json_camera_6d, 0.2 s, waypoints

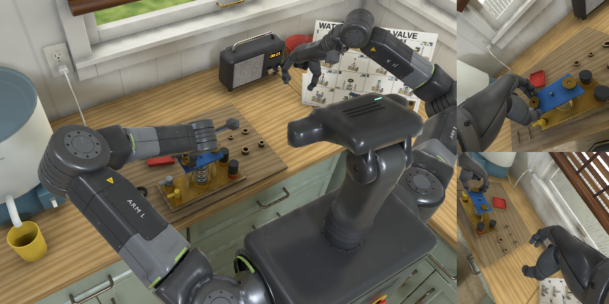R 196 -193 1096, -4 65 76, -88 -38 29, 52, tips 15 13 124, 24 80 125, 6 81 125, -10 40 66, -22 39 60. L -115 21 1091, -5 65 76, 55 65 -53, 33, tips 15 -23 124, 24 -71 126, 6 -71 126, -9 -40 63, -21 -39 59. Base. Camera 994, 5 -65 -75
{"right": {"position": [0.196, -0.193, 1.096], "rotation": [-0.477, 0.656, -0.585, -0.878, -0.385, 0.285], "gripper": 0.052, "thumb": [0.015, 0.013, 0.124], "index": [0.024, 0.080, 0.125], "middle": [0.006, 0.081, 0.125], "ring": [-0.010, 0.040, 0.066], "little": [-0.022, 0.039, 0.060]}, "left": {"position": [-0.115, 0.021, 1.091], "rotation": [0.832, -0.393, 0.392, 0.553, 0.647, -0.525], "gripper": 0.033, "thumb": [0.015, -0.023, 0.124], "index": [0.024, -0.071, 0.126], "middle": [0.006, -0.071, 0.126], "ring": [-0.009, -0.040, 0.063], "little": [-0.021, -0.039, 0.059]}, "base": [0.000, 0.000, 0.000]}

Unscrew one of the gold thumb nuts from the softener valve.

{"right": {"position": [0.196, -0.194, 1.097], "rotation": [-0.478, 0.656, -0.584, -0.878, -0.385, 0.286], "gripper": 0.052, "thumb": [0.015, 0.014, 0.124], "index": [0.024, 0.080, 0.126], "middle": [0.006, 0.080, 0.125], "ring": [-0.010, 0.040, 0.066], "little": [-0.021, 0.039, 0.060]}, "left": {"position": [-0.116, 0.021, 1.090], "rotation": [0.992, -0.059, 0.107, 0.114, 0.760, -0.640], "gripper": 0.023, "thumb": [0.015, -0.027, 0.124], "index": [0.024, -0.065, 0.126], "middle": [0.006, -0.065, 0.126], "ring": [-0.010, -0.040, 0.066], "little": [-0.021, -0.039, 0.059]}, "base": [0.000, 0.000, 0.000]}
